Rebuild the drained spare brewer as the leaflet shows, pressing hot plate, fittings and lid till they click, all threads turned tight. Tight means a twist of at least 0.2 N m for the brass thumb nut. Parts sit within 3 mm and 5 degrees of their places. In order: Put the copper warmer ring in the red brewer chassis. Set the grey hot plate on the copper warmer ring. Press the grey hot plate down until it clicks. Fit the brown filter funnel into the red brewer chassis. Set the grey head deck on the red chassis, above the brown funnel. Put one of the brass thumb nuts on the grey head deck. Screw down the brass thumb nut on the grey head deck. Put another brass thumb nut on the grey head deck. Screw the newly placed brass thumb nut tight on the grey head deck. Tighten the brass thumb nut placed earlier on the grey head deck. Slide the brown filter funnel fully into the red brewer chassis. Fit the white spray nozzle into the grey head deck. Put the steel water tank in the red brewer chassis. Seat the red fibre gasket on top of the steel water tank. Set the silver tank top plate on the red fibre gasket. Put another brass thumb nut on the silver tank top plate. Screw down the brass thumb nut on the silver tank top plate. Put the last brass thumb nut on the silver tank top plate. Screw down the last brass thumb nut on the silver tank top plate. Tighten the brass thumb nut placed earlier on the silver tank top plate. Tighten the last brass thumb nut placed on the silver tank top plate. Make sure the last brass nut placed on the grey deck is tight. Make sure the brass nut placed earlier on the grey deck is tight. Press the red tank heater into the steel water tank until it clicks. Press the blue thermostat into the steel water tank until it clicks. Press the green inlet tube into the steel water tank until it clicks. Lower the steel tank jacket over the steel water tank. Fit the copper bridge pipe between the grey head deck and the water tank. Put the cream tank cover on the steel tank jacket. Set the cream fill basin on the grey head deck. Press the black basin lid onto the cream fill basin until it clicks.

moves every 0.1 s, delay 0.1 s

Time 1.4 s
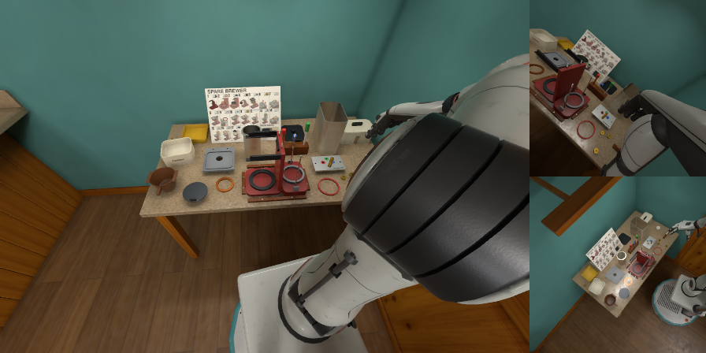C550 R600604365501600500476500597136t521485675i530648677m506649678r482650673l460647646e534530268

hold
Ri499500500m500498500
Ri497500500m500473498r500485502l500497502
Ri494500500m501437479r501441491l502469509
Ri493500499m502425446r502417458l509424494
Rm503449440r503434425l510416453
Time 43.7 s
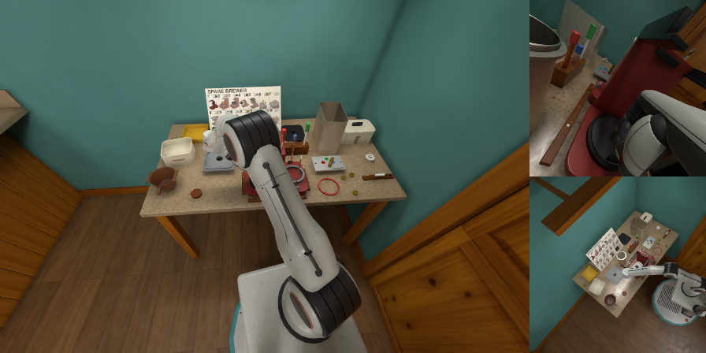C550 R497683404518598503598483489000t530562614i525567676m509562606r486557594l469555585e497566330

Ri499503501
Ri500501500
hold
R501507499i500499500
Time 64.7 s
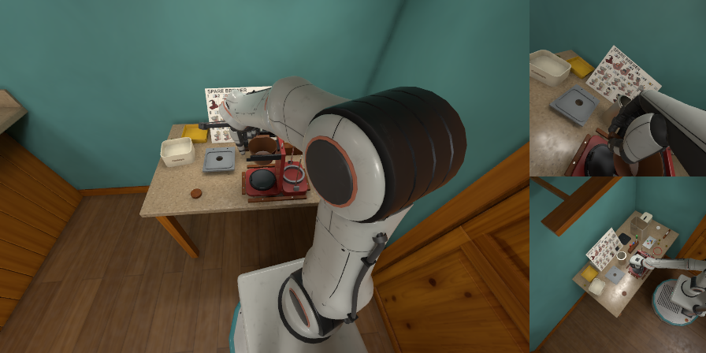C550 R480635401503600503493497600008t522551677i534580678m508581678r486561580l469560572e528531281

hold
R500499500t501515495i498492497m500492496
Rt501500500i500499500m500499500
Rt500499500i500501500m500501500
Rt500499500i500502500m500502500
Rt500499500i500502500m500502500
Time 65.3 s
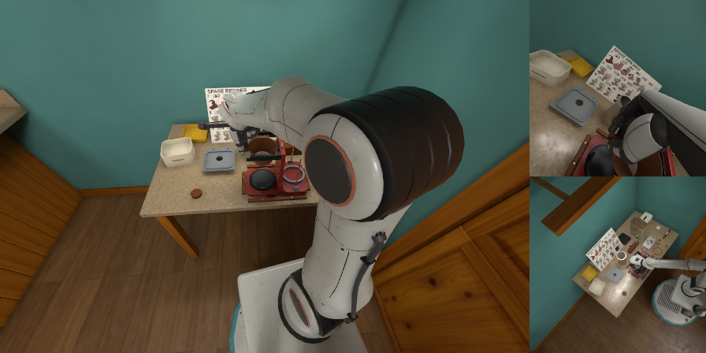C550 R480635401503600503493497600011t522548677i534581679m508582679r486561580l469560572e528531282

R501499499t500498500i500503500m500503500
Rt500493499i500509499m500508499r500500504l501498504
Ri500509499m500508499r500499506l500498504
Rt500495500i500507500r500495507l501497508
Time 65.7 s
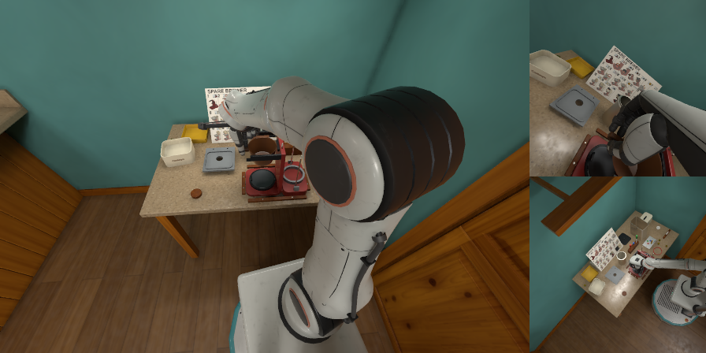C550 R480635401503600503493497600019t522545677i534586678m508586678r486561581l469559573e528531282

Rm501502500r500498507l500499505
R499498499r500499507l500500504
R495497499l501500502
R488492498r500500503l501500502
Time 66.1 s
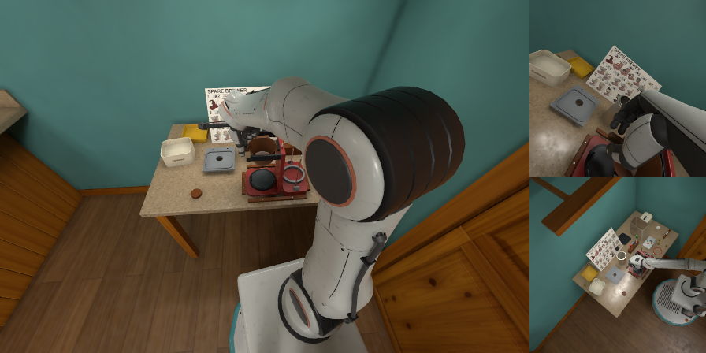C550 R480635401503600503493497600031t521540677i534592678m509592678r486557590l469557581e528531282

R481486498l501500502
R480483498r500500501l500500502
R484486498499500500500l500499502
R491490499
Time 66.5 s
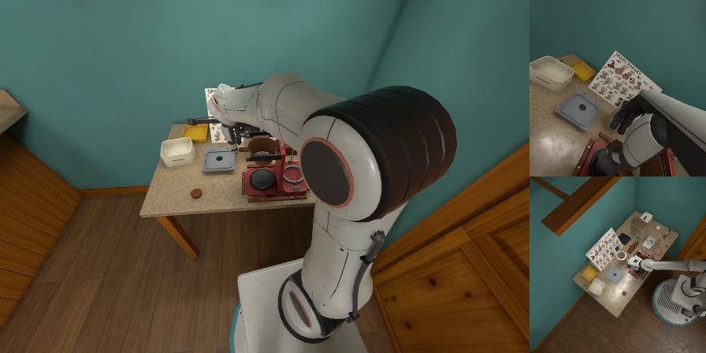C550 R473630400503600503494497600031t521540677i534592678m509592678r486557593l469557583e527531282

Rl501499501
hold
hold
R501499499
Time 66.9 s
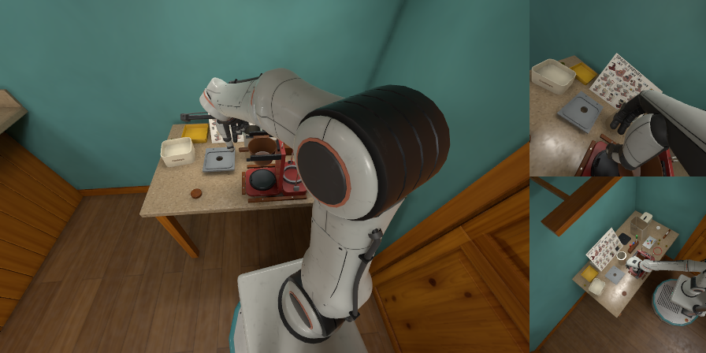C550 R470628400503600502494498600031t521540677i534592678m509592678r486557594l470555585e526532282

R499501501
R497505505
R493511511
R488517517
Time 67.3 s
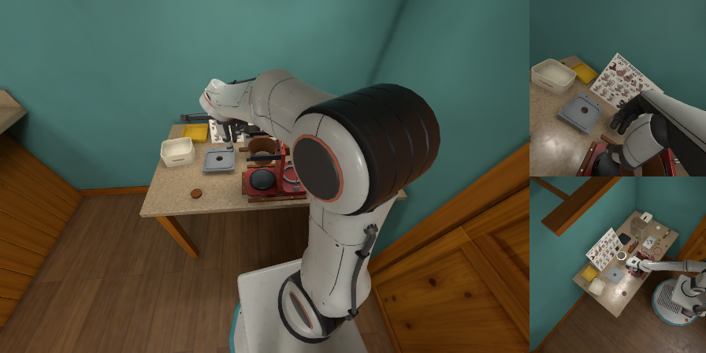C550 R469629402503600502493498600031t521540677i534592678m509592678r486557594l470555585e525532284

R483525523500500501500
R479530529
R477533532500500501500
R476534533500499501500
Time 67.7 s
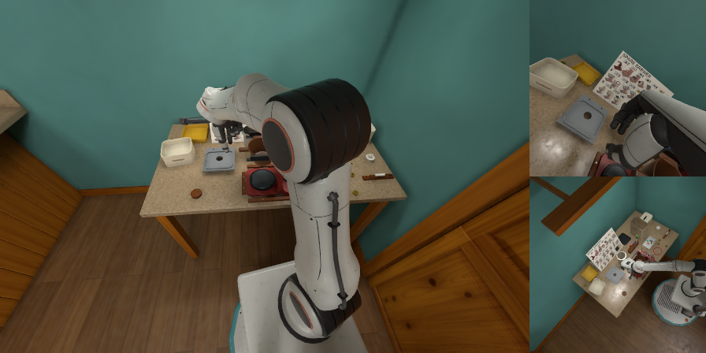C550 R461641413503600501493499600031t521540677i534592678m509592678r486557594l470555585e518536296

R476533532501499502500
R477532532
R477533531501500502500
R478535530
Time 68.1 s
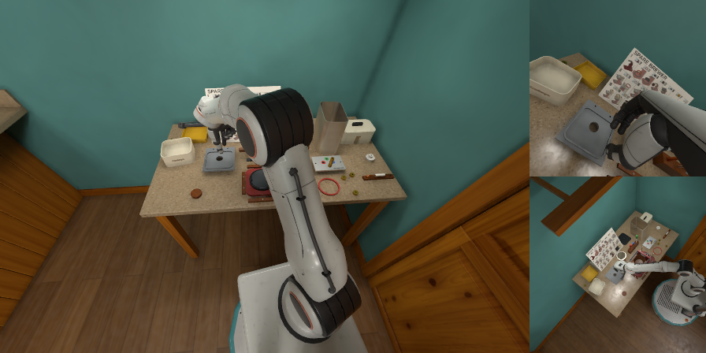C550 R450656427502600500492501600031t521540677i534592678m509592678r486557594l470555585e508547313

R481533526
R486530520
R491524513
R496517506
